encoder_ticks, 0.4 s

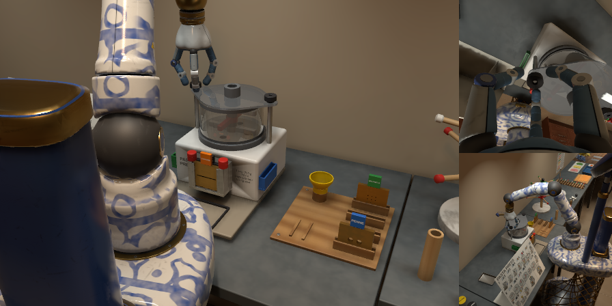R joints -13 23 -11 94 5 63 105, 527 37 261, 0 0 -100, -25 -97 0, 44, tips 0 -30 146, 26 13 146, -26 16 146. Torso joints 572. Base. Camera -509 -299 654, 85 21 -48, 23 -97 -2
1899,2313,1921,3121,2104,2766,3242,44,0,-30,146,26,13,146,-26,16,146,572,0,0,2048

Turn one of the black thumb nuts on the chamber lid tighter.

1918,2287,1919,3094,2100,2822,3196,44,0,-30,147,27,15,146,-26,16,147,572,0,0,2048
